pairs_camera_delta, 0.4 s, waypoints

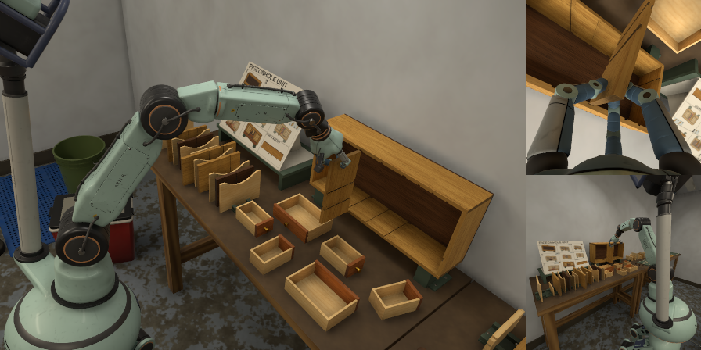R 221 -38 1215, 44 49 75, -62 -44 65, 5, tips 0 -17 146, 2 5 145, -7 5 144. Base. Camera 943, 6 -82 -57

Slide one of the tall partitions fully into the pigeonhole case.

position x=+11 y=-5 z=+7 rotation rx=+0.0 ry=+0.1 rz=-0.1 grip=+12 thumb thumb_x=+0 thumb_y=+24 thumb_z=-13 index index_x=-24 index_y=-17 index_z=-23 middle middle_x=+22 middle_y=-14 middle_z=-18 | base forward=+0 left=+0 turn_left=+0.0
